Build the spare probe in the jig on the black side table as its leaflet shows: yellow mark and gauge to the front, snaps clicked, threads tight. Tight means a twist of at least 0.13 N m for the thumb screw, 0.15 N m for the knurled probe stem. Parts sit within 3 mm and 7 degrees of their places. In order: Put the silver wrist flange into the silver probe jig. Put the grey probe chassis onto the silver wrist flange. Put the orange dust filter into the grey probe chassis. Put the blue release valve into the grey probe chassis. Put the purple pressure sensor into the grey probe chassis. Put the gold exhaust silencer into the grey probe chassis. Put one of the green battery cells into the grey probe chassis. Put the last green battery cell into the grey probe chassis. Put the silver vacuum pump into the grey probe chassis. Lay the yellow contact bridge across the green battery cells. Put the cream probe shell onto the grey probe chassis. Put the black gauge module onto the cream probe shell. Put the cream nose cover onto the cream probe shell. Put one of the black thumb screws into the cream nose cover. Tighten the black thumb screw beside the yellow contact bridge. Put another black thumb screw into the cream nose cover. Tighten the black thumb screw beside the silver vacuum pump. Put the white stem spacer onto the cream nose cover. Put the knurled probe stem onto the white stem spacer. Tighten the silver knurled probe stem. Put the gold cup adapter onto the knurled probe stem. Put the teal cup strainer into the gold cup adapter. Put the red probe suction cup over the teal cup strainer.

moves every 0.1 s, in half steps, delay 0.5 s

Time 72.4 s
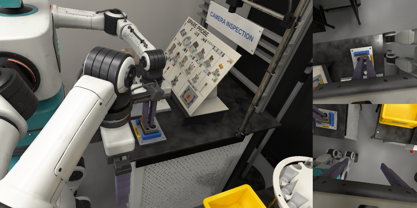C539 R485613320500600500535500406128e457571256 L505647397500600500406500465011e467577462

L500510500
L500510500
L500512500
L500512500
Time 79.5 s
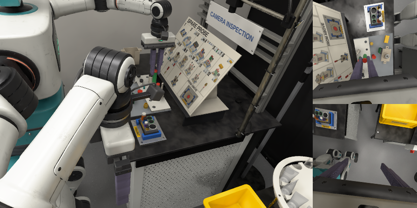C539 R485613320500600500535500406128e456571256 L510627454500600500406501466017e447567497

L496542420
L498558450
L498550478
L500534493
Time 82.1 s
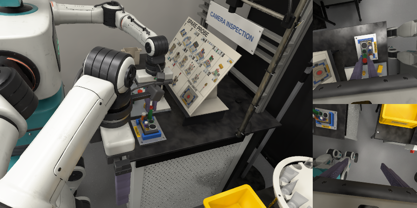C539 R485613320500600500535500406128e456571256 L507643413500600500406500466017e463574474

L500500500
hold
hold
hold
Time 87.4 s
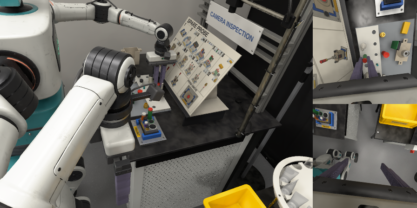C539 R485613320500600500535500406128e456571256 L516652469500600500406500466017e446579498

L491440415
L491452403
L490460398
L489466397
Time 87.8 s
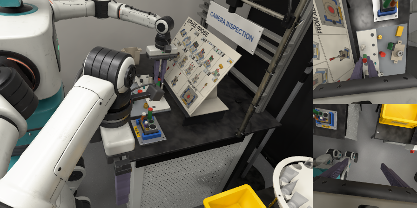C539 R485613320500600500535500406128e456571256 L515642466501600500406501466017e446574498

L489472397e535478449
L490478394
L489488392
L490508398
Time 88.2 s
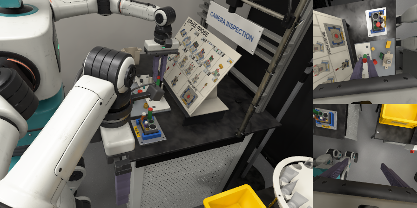C539 R485613320500600500535500406128e457571256 L513629446501600500406501466017e452568492

L493528411
L496556446
L497572483e505532492
L498562501
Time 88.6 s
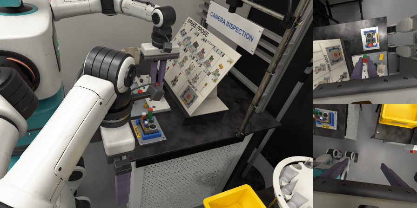C539 R485613320500600500535500406128e457571256 L510624423500600501406500466017e459564480

L499536503
L501516502
hold
hold
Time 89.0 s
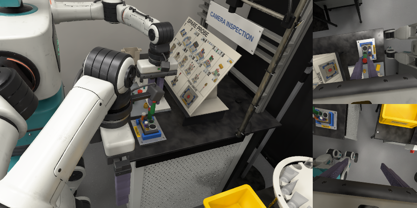C539 R485613320500600500535500406128e456571256 L508633408500600501406500466017e465568468

hold
hold
hold
hold
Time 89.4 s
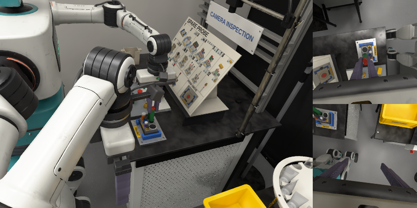C539 R485613320500600500535500406128e456571256 L508640408500600500406500466017e465572469

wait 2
L500502500
L500504500
L500508500
L500510500
L500510500
L500510500
L500510500
L500510500
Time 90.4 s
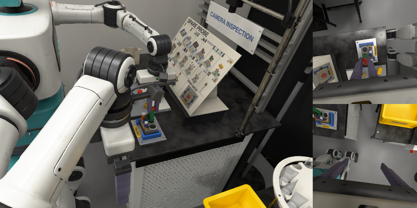C539 R485613320500600500535500406128e456571256 L508640408500600500406500466017e465572469

L500510500
L500510500
L500510500
L500510500
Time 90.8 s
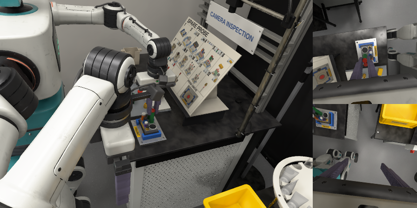C539 R485613320500600500535500406128e456571256 L509643408500600500406500466017e465573469

L500508500
L500504500
hold
hold
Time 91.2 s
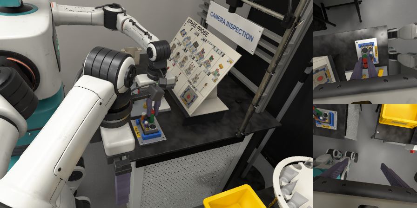C539 R485613320500600500535500406128e456571256 L508645408500600500406500466017e465575469

L500502500
L500500500500500500510
L500500500500500500509
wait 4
L500496500
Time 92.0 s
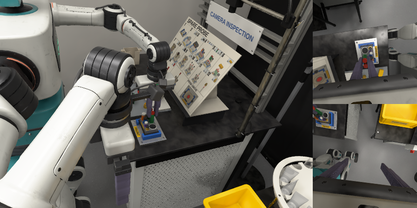C539 R485613320500600500535500406128e456571256 L509646408500600500406500466017e465575469

L500478500
L500460507
L498458539
L499466575500500500507
L497480600e466486572
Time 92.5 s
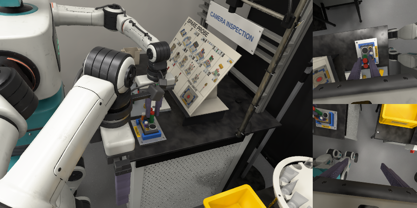C539 R485613320500600500535500406128e456571256 L509646408500600500406500466026e465575469

L495494613e458490574
L496500614e453496570
L496502614
L496504614501500502500
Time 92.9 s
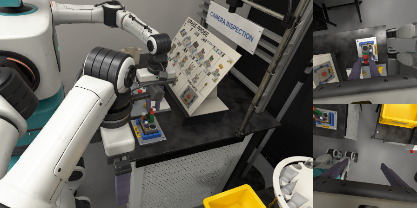C539 R485613320500600500535500406128e456571256 L508640410501600500406501466026e463572472

L496504614
L497506616
L497508616e455496541
L496510614
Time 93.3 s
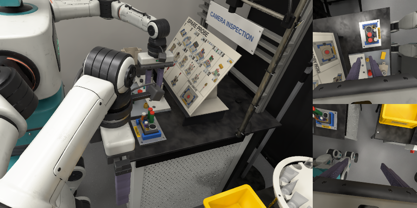C539 R485613320500600500535500406128e456571256 L508636435501600500406501466033e454570489

L497510611
L497516604
L496522591
L498526555
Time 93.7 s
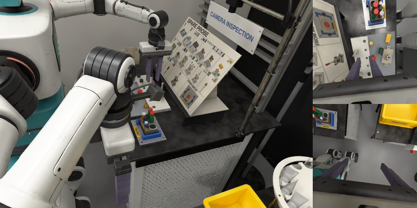C539 R485613320500600500535500406128e456571256 L508637461500600500406500466033e444571501

L501526518
L501518502
hold
hold
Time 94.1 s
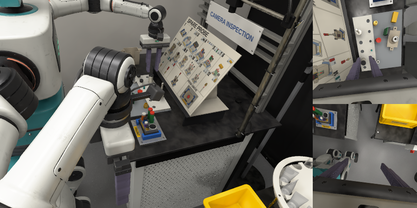C539 R485613320500600500535500406128e456571256 L507640486500600500406500466033e435572507

hold
hold
hold
hold
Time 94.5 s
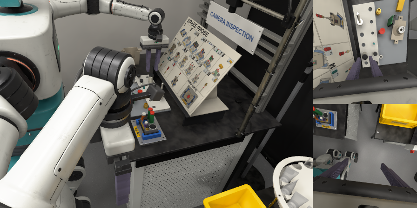C539 R485613320500600500535500406128e456571256 L507645493500600500406500466033e434574508

L500510500
L499522498
L499536498
L500542500
L500534500
L502522499e503500498
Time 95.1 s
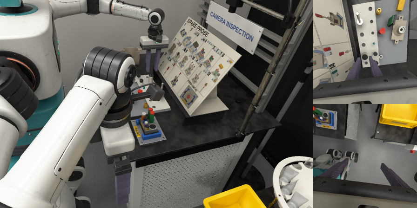C539 R485613320500600500535500406128e456571256 L507645493500600500406500466033e434574508

Le502496499
L500502500
hold
L500500500500500500481
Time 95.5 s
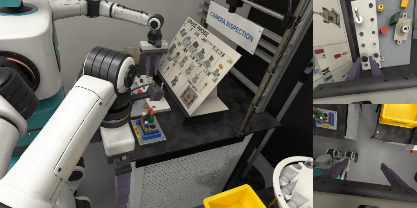C539 R485613320500600500535500406128e456571256 L507652493500600500406500466033e434578508

hold
hold
hold
hold
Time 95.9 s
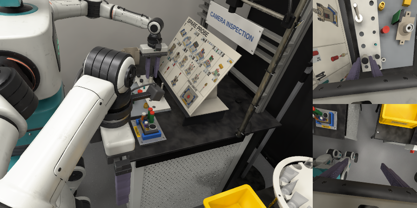C539 R485613320500600500535500406128e456571256 L507655493500600500406500466033e434578507

hold
hold
hold
L500480500
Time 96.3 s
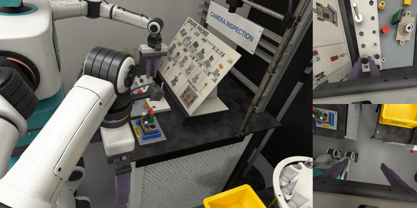C539 R485613320500600500535500406128e456571256 L507655493500600500406500466025e434578507

L501458497
L501440478
L501432455
L502446426
L506464401
L505474392e540482474
L504476390
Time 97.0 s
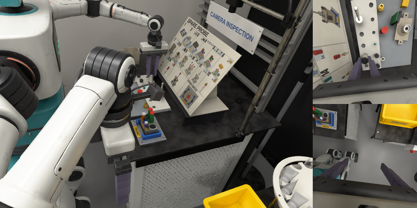C539 R485613320500600500535500406128e456571256 L507652493500600500406500466025e434576508

L504478390
L506480389
L506482389
L504482390e547490446
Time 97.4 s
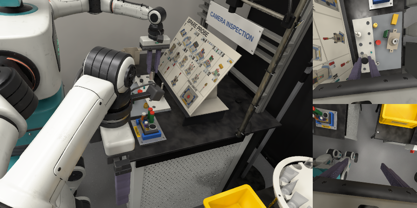C539 R485613320500600500535500406128e456571256 L507640480500600500406500466025e438572505

L504482390e547484439
L506484389
L506486389
L506488389
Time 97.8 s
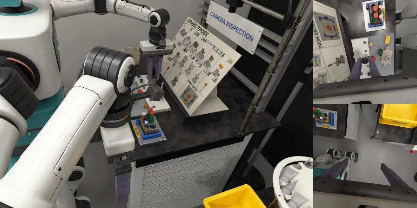C539 R485613320500600500535500406128e456571256 L508634452500600501406500466025e448569496

L506492389
L505504396e528498422
L504540437e517514450
L501570478e506532487
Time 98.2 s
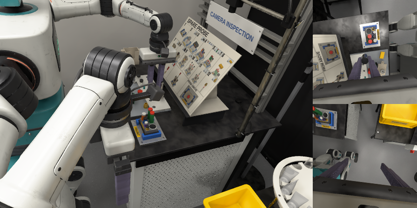C539 R485613320500600500535500406128e456571256 L509630428500600501406500466025e458567482

L500564500
L501538502
L500518500
hold
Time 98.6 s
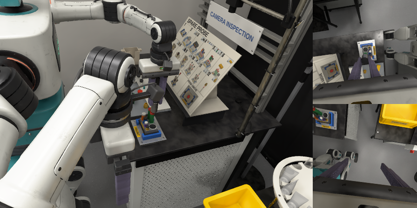C539 R485613320500600500535500406128e456570256 L510629404500600501406500466025e466566464

hold
hold
hold
hold
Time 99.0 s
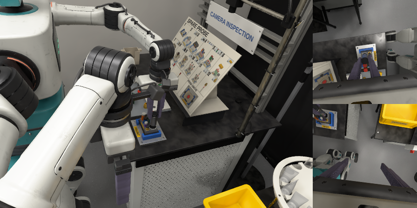C539 R485613320500600500535500406128e456571256 L510642401500600500406500466025e467572462

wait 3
L500502500
L501504502
L499508503
L498508501
L499510498
L500510500
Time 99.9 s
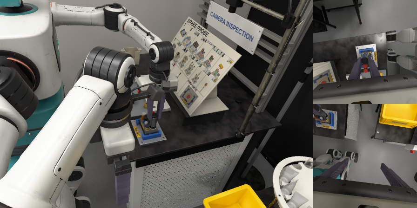C539 R485613320500600500535500406128e456571256 L510642401500600500406500466025e467572462

L500510500
L500510500
L500510500
L500510500
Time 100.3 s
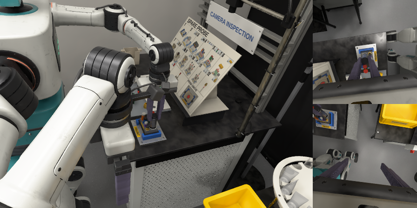C539 R485613320500600500535500406128e456571256 L510643401500600500406500466025e467573462

L500510500
L500510500
L500508500
hold
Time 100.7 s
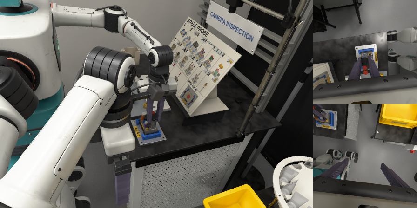C539 R485613320500600500535500406128e456571256 L510646401500600500406500466025e467575462

hold
L500502500
L500500500500500500510
L500500500500500500509
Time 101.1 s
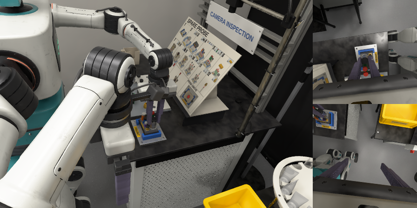C539 R485613320500600500535500406128e456571256 L510648401500600500406500466025e467576462

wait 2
L500496500
L500476500
L496456505
L473448525500506500500
L450454549500512500500e478474569
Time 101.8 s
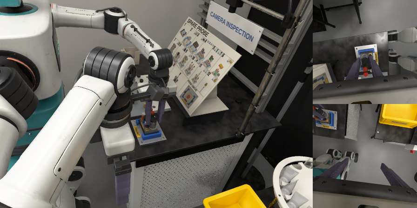C539 R485613320500600500535500406128e456571256 L510648401500600500406500466035e467576462

L434484568500516500500e464486587
L424516576501522502500e453506593
L423542577499524503500e448522588
L425556573499522503500e444526581
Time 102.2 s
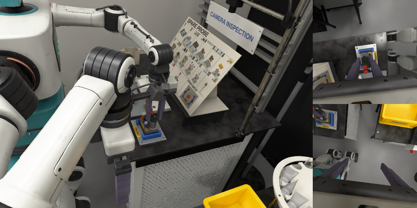C539 R485613320500600500535500406128e456571256 L510643401500600500406500466034e467574463

L433566564501520502500
L445568552501516502500
L467556531
L490540511501502502500
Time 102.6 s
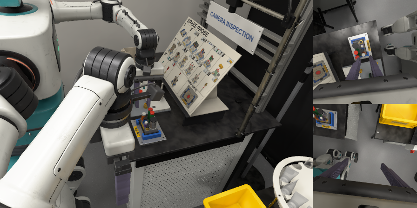C539 R485613320500600500535500406128e456571256 L496639415501600500403501478034e459571481

L498520501
hold
L500500500
hold
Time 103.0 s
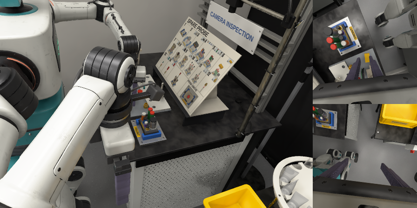C539 R485613320500600500535500406128e456571256 L482653429501600500400501493034e448577496

hold
hold
hold
L500512500
L500526500
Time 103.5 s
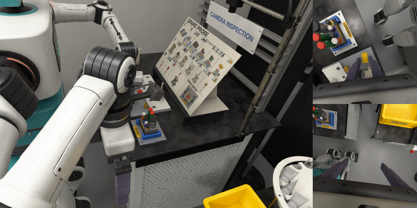C539 R485613320500600500535500406128e456571256 L481658431500600500400500494034e447580497

L500528500
L500522500
L500512500
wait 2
L500500500500502500478
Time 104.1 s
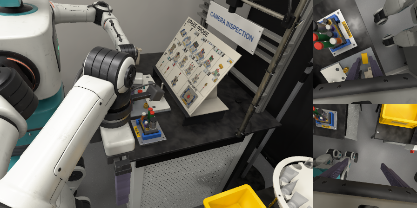C539 R485613320500600500535500406128e456571256 L481661431500600500400500493034e447582497

hold
L500500500500500500500
hold
hold
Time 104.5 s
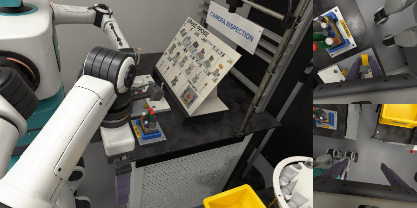C539 R485613320500600500535500406128e456571256 L481664431500600500400500494034e447583496

hold
hold
hold
L500482500
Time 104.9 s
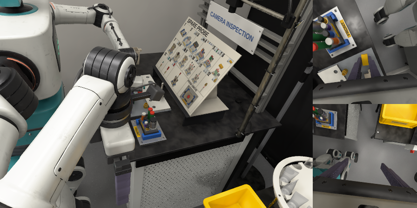C539 R485613320500600500535500406128e456571256 L481664431500600500400500494023e447583496

L505460497500498500500
L521438485500492500500
L537426473500486500500
L552424462500480500500e541456459
L559430455500478500500
L566438451500478500500
